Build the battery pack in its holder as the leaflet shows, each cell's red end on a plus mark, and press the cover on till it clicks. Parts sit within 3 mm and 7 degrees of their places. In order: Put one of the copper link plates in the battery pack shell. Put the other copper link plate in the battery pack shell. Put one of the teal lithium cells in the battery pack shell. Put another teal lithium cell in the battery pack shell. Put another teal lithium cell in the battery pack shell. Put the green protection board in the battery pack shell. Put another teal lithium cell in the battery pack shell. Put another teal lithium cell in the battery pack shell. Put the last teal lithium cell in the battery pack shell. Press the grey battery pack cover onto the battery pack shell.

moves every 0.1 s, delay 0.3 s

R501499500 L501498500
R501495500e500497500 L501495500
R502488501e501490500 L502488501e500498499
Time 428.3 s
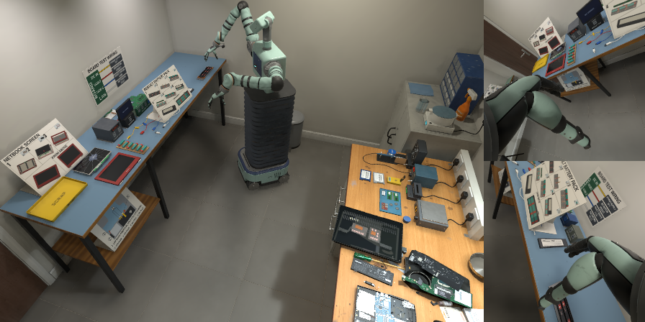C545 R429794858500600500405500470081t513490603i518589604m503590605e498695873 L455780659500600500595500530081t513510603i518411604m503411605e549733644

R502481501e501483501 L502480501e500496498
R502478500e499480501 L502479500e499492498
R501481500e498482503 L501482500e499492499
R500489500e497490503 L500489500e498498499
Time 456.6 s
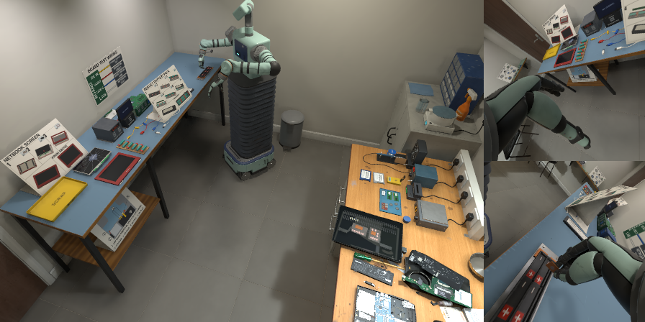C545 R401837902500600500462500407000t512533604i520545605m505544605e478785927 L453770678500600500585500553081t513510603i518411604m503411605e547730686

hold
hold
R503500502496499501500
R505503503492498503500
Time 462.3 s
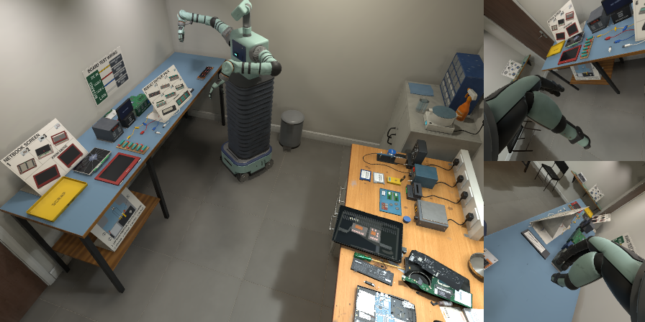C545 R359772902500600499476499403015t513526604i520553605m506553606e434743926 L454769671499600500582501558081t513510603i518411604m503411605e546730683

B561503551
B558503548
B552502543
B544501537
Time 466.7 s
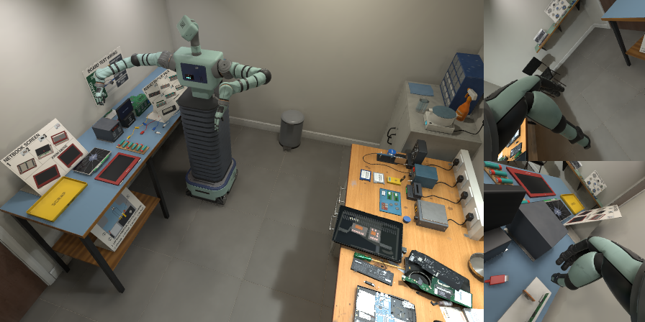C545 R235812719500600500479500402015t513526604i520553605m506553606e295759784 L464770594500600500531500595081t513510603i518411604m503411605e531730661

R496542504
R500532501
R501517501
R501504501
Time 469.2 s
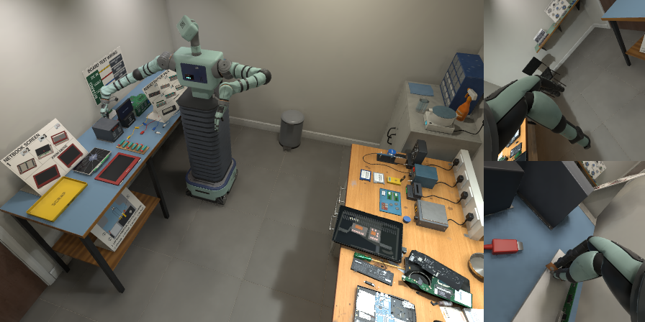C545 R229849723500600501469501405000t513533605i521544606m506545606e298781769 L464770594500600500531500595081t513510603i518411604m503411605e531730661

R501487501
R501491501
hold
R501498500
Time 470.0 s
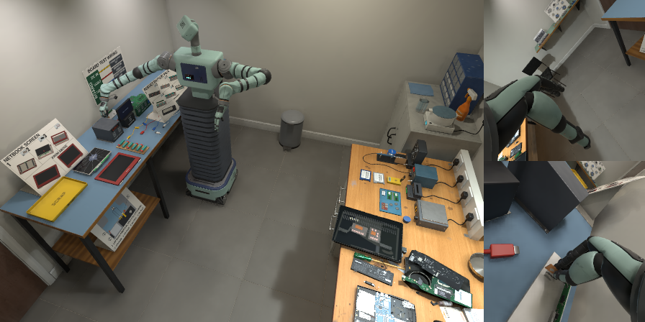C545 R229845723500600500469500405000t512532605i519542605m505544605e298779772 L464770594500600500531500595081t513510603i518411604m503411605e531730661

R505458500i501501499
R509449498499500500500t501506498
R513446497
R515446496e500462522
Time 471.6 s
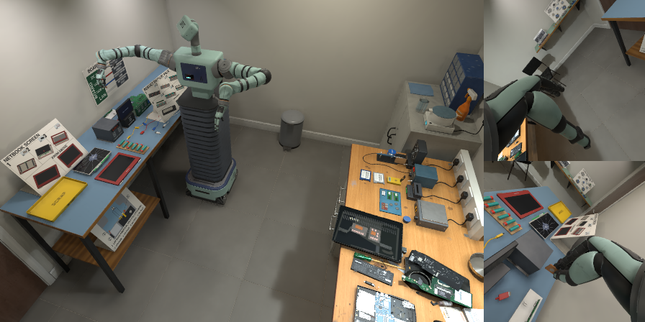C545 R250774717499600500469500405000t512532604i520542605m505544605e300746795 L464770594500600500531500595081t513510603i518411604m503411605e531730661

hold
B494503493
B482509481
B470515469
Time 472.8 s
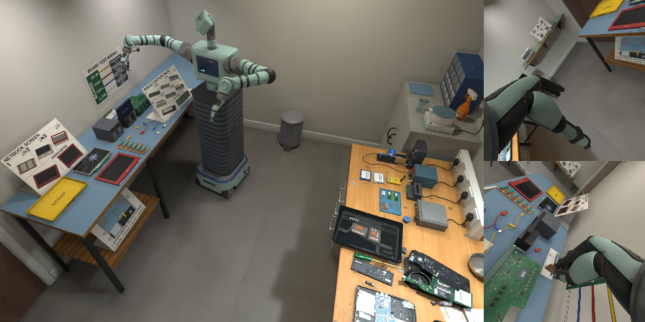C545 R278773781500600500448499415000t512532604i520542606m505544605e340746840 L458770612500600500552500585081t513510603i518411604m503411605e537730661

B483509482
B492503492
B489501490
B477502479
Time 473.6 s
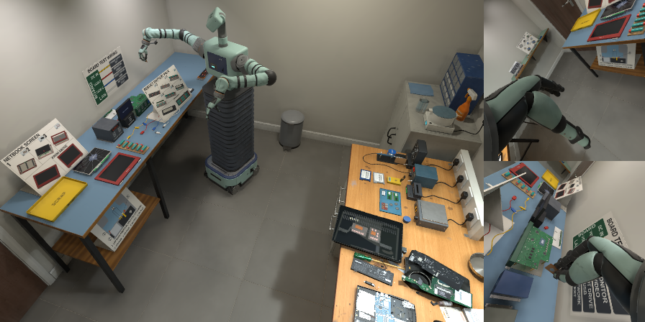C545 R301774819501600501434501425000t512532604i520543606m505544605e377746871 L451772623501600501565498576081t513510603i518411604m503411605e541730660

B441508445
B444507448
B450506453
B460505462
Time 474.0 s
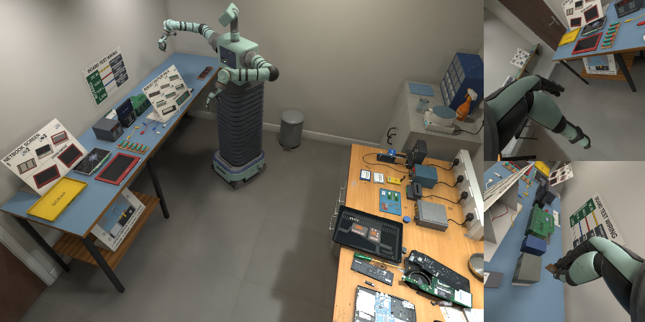C545 R334773864500600499423499436000t512532604i520543606m505544605e411746899 L451769647500600499576501565081t513510603i518411604m503411605e543729666

B472503474
B485501486
hold
hold
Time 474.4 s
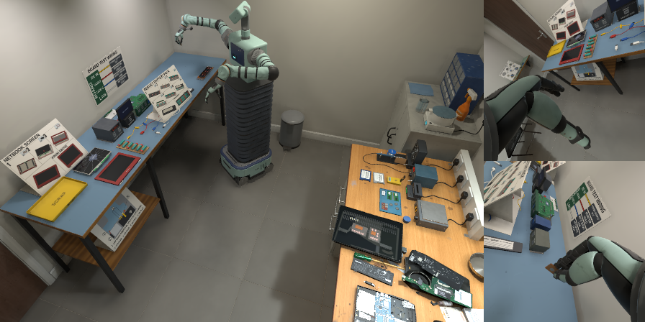C545 R362773893499600500416499446000t512532604i520543606m505544605e445746919 L449770662500600500584500554081t513510603i518411604m503411605e542730671

hold
hold
hold
hold
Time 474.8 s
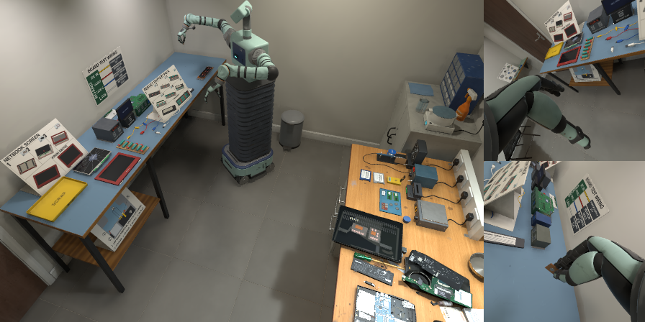C545 R364773895500600500415500448000t512532604i520543606m505544605e452746923 L448770664500600500585500553081t513510603i518411604m503411605e542730671

hold
hold
hold
R509514504500496500500
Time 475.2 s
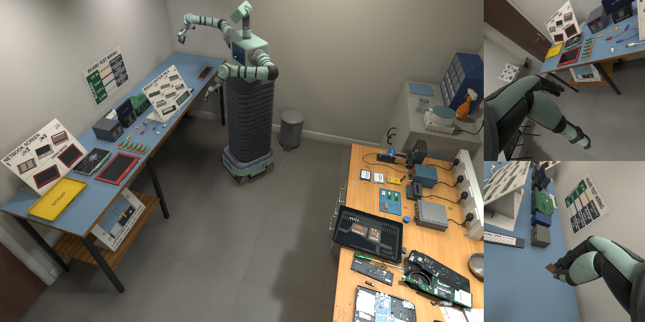C545 R364773896500600500415500448000t512532604i520543606m505544605e452746923 L449770664500600500585500553081t513510603i518411604m503411605e543730672

R521529511500491500500
R528535515500489500500
R530538516500488500500
R530540516500488500500
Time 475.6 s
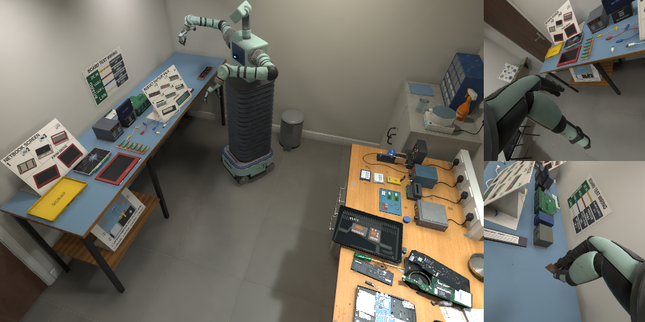C545 R367778897500600500417500444000t512532604i520543606m505544605e454748923 L448770663500600500585500553081t513510603i518411604m503411605e542730672

R529540515500488500500
R529541515500488499500
R529541515500487499500
R529540515500487499500i500499499
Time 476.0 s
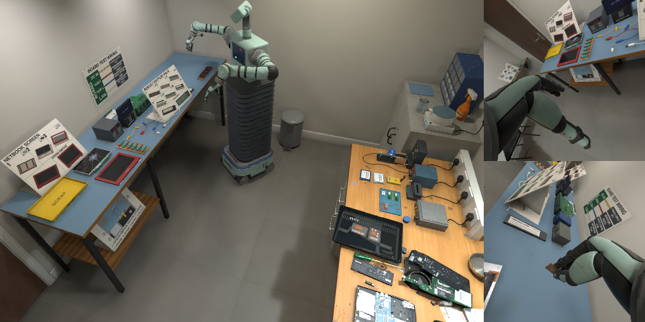C545 R379795904499600500429499430000t512532604i520543606m505544605e464761923 L449770664500600500585500553081t513510603i518411604m503411605e542730672

R529540515501488499500
R528540516501488500500
R527541515500488500500
R527542514500488499500
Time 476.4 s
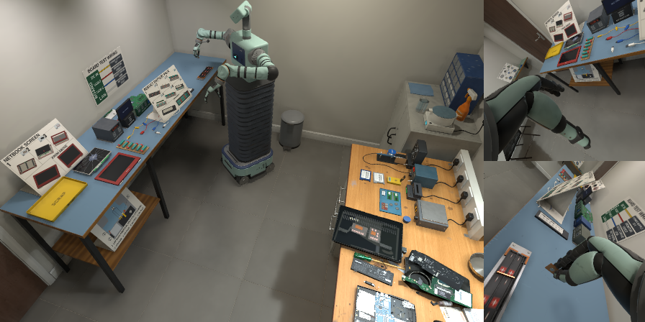C545 R392814911500600499443499418000t512532604i520542606m505544605e473772920 L448770664500600500585500553081t513510603i518411604m503411605e542730672

R525541513501488499500
R517536509501490500500
R508529504501492500500
R503515501
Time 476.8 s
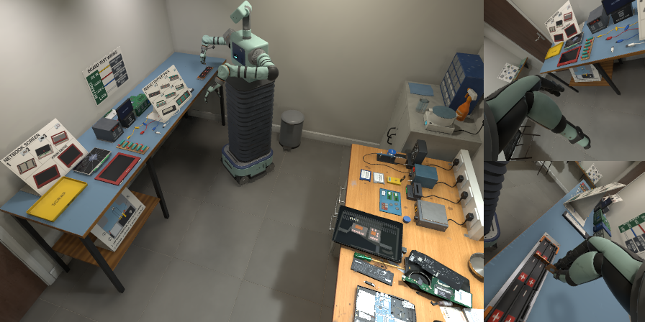C545 R404833917500600499460499408000t512532604i520542605m505544605e477780916 L449770664500600500585500553081t513510603i518411604m503411605e542730672

R501503500
hold
hold
R502499501498504502500
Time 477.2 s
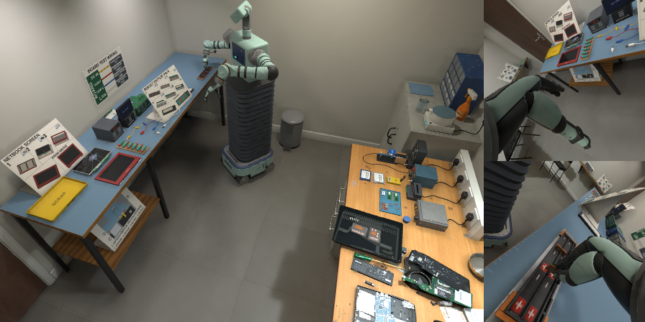C545 R407844919500600500469500405000t512532604i520542605m505544605e476785913 L448770664500600500585500553081t513510603i518411604m503411605e542730672

R503501501496509504500
R503501501496511505500
R503501501496510504500
R501502500497506503500
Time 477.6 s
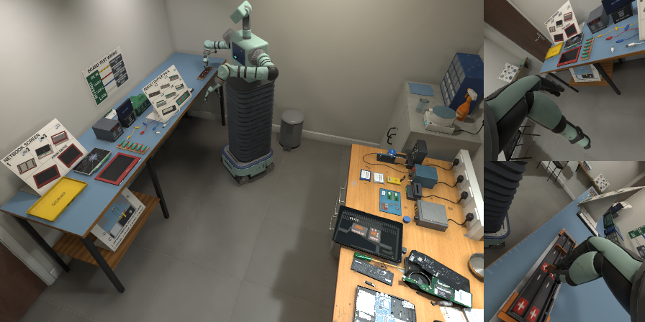C545 R408844919499600499466498406000t512532604i520542605m505544605e476785913 L448770664500600500585500553081t513510603i518411604m503411605e542730671

R499503500
hold
hold
hold
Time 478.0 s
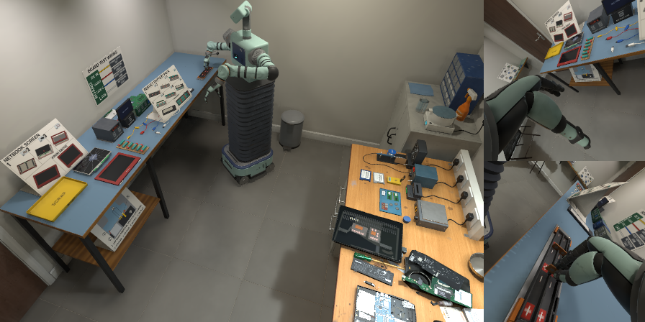C545 R408846920492599493454491412000t512532604i520542605m505544605e481788910 L449770664500600500585500553081t513510603i518411604m503411605e542730672

hold
R500499500500499498500
R500500500499498497500
R500502500
R500503499
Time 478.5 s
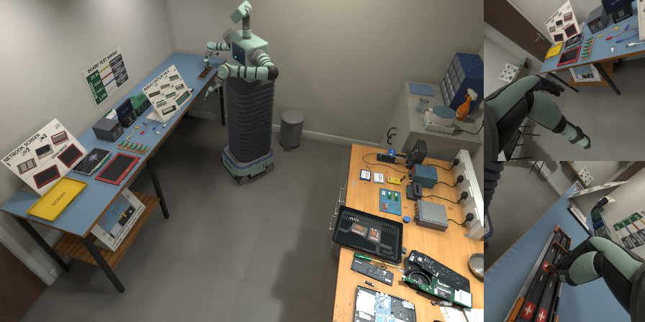C545 R408846920492599494454491412000t512532604i520542605m505544605e480789910 L448770664500600500585500553081t513510603i518411604m503411605e542730671

R500502499
R501501500500500499500
R501501500
R501501499500500500500
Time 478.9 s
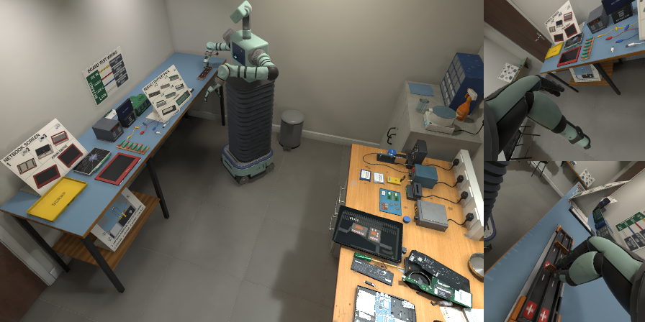C545 R408847920495600492456491411000t512532604i520542605m505544605e478789910 L448770664500600500585500553081t513510603i518411604m503411605e542730671

hold
R501499500
hold
hold
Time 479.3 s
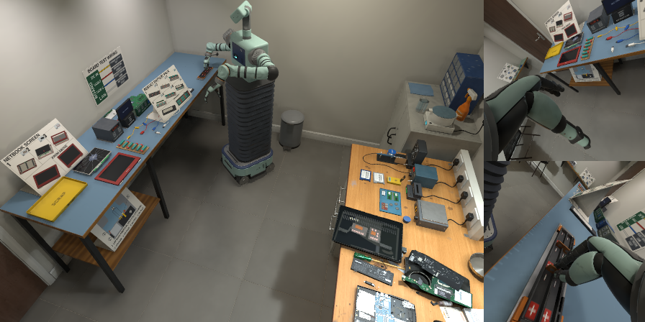C545 R408848919496600492456491411000t512532604i520542605m505544605e478789910 L449770664500600500585500553081t513510603i518411604m503411605e542730671

hold
hold
R501499500
R501500500
hold
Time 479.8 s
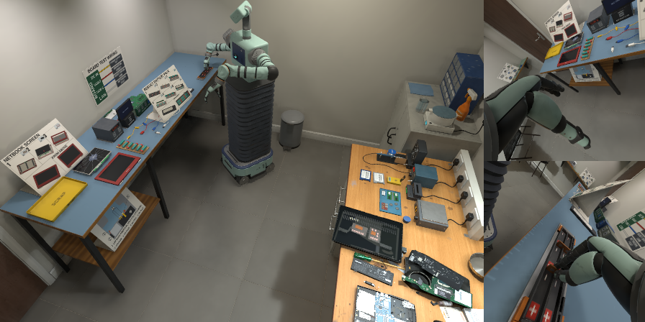C545 R408849919496600492456491411000t512532604i520542606m505544605e478789910 L448770664500600500585500553081t513510603i518411604m503411605e542730672

hold
Rt501502499m500498499
Rt501500500m500499500
Rt500499500i500501500m500501500
Rt500498500i500502501m500502500
Rt500497500i500504501m500503500
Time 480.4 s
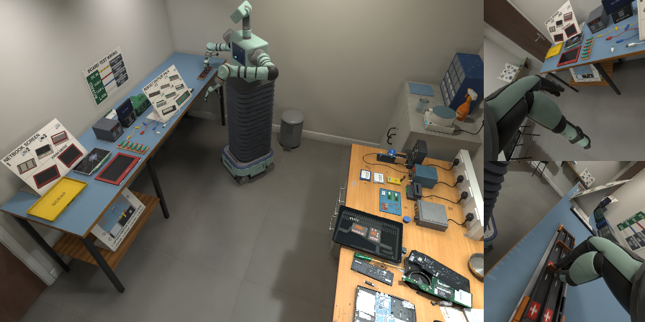C545 R408849919496600492456491411000t512532604i520542606m505545605e478789910 L448770664500600500585500553081t513510603i518411604m503411605e542730671

Rt500497500m500503500
Rt501493501i500511501m500505500
Rt501492501i500508500
Rt501491501i500505499
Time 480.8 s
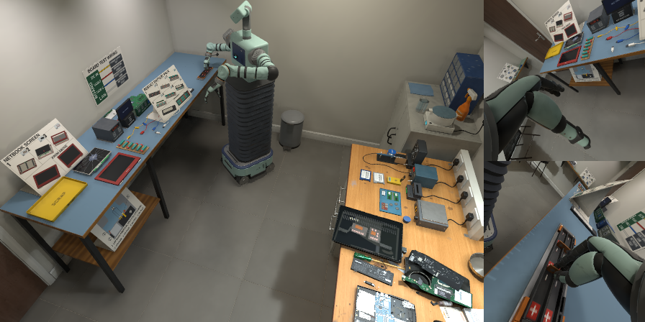C545 R409849919496600492456491411002t512531604i520544606m505546606e478789910 L449770664500600500585500553081t513510603i518411604m503411605e542730671

hold
R500497500t501493500
R500493500
R500485500t500494500i500505500m500506500e504497502
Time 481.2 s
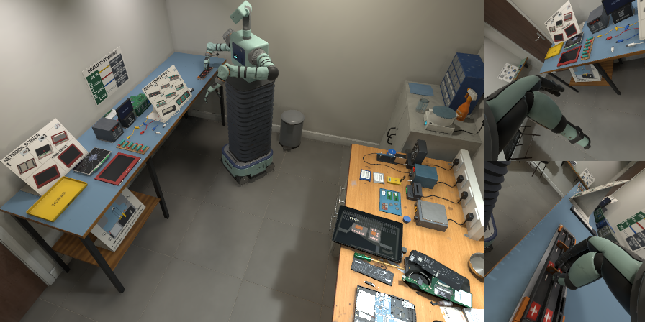C545 R409849919496600492456491411013t512526604i520552606m505551606e478789910 L449770664500600500585500553081t513510603i518411604m503411605e542730671

R500477499501498500500t500499500
R510477496502497499500t500502500
R527481491502496498500t500503500
R538485487503495498500
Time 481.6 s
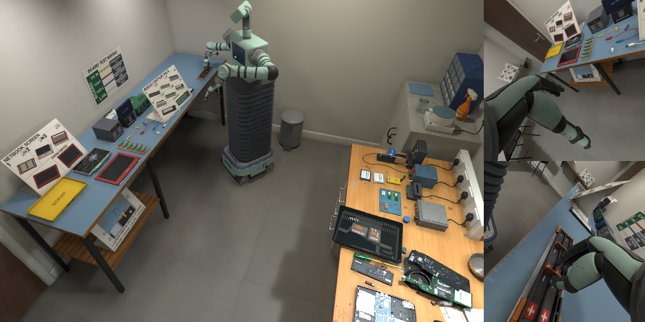C545 R408846919496600492455491411021t513519604i520553606m505552606e479788911 L448770664500600500585500553081t513510603i518411604m503411605e542730671

R543488485503494498500
R542491486502495499500
R538494487502496499500
R527497490501497498500
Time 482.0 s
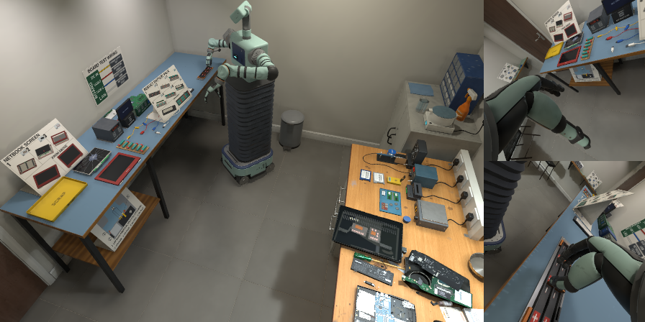C545 R418838916498600497461497408024t513521604i520557606m505557606e491783912 L448770664500600500585500553081t513510603i518411604m503411605e542730672

R512499496
R502499499
hold
hold
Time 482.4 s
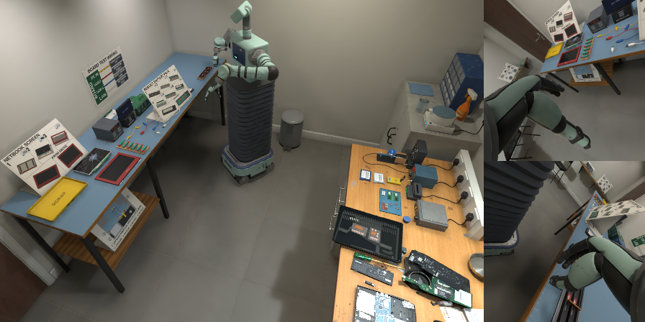C545 R434835911500600501466501406023t513521604i520557606m505557606e505779909 L449770664500600500585500553081t513510603i518411604m503411605e542730672

hold
hold
B502502500
R500499500 B506505500
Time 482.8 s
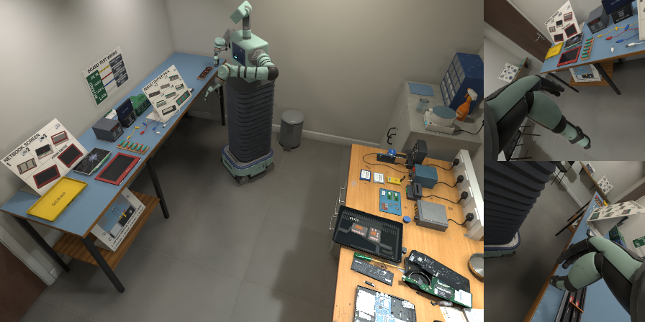C545 R435835911501600500467501406023t513521604i520557606m505557606e505778909 L449770664500600500585500553081t513510603i518411604m503411605e542730671

B511509500
B515513500
B520517500
B524521500
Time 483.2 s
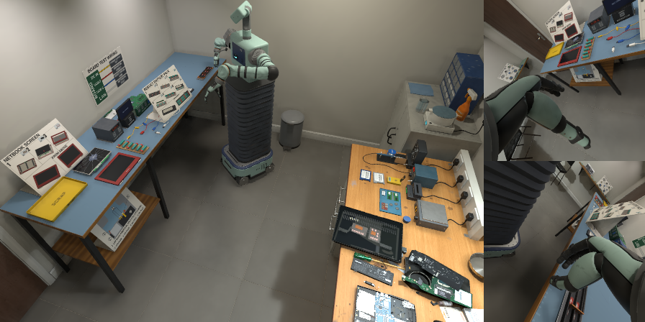C545 R434835910500600500467500406023t513521604i520557606m505557606e505778907 L448769663500600500585500553081t513510603i518411604m503411605e542730670

B528524500
B532527500
B536530501
B539533501
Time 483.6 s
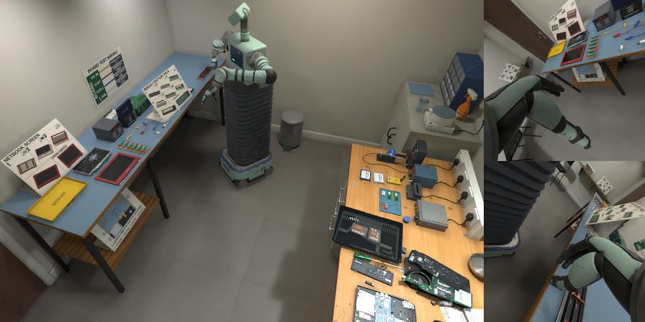C545 R430835897501600500467500406023t513521604i520557606m505557606e502778897 L444770650500600500585500553081t513510603i518411604m503411605e539730659

B542536500
B545539500
B547541500
B549542500
